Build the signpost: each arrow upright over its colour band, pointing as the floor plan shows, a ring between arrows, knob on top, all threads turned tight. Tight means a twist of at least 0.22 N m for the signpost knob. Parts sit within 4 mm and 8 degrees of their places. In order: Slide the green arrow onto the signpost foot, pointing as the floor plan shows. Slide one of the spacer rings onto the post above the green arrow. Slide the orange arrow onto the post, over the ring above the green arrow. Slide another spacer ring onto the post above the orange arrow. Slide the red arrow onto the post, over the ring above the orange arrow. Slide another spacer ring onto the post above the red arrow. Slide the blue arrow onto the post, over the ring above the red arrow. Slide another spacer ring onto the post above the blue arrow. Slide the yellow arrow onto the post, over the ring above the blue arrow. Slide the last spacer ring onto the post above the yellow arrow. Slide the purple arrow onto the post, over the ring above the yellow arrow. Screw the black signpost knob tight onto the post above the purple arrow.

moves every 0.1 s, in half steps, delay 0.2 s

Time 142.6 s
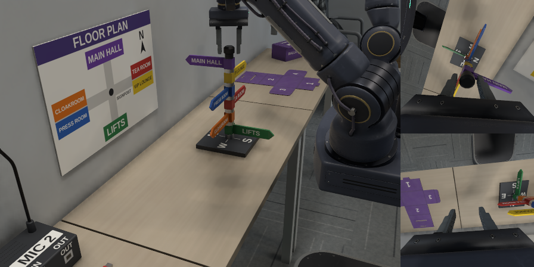C526 R569580608500600500455500410053e633498569 L522581550500600500401500512045e530518472

L501498496500500500467
L501498496500506500500e493508498
L501498496500540500500
L501498496500578500500
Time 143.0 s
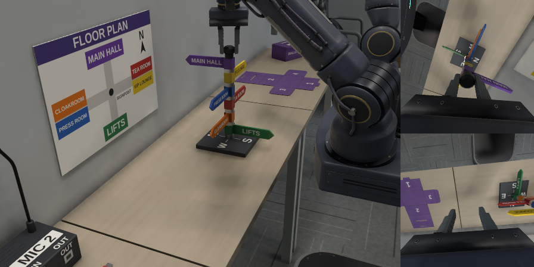C526 R569580608500600500455500410053e633498569 L522580550500600500401500513033e530519472

L501498498500598500500
L501498498500604500500
L501498498500602500500e479522499
L501498498500602500500
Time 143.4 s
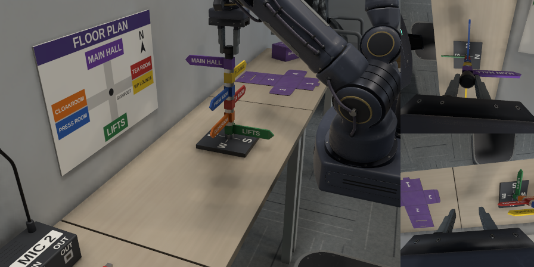C526 R569580608500600500455500410053e633498568 L523581550500600500422500563033e527522472

L500498498500602500500
L500498498500602500500
L500498498500604500500e482524502
L500500498500604500500
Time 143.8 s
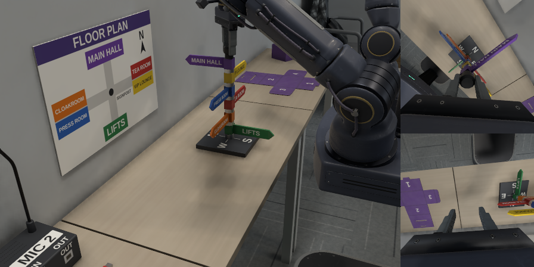C526 R569580608500600500456500410053e633498568 L523581550500600500484500599033e523526471

L500500498500602500500
L500500498500604500500
L500500498500600500500e486524503
L500500498500596500500
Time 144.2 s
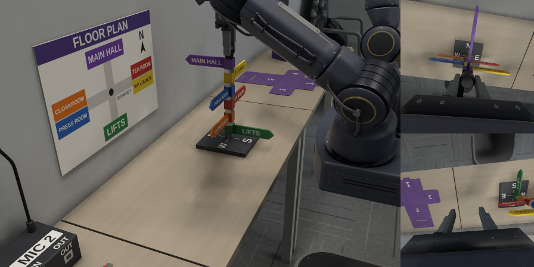C526 R569580608500600500456500410053e633498569 L523581549500600500555500583033e520530472

L500500500500562500500
hold
hold
hold
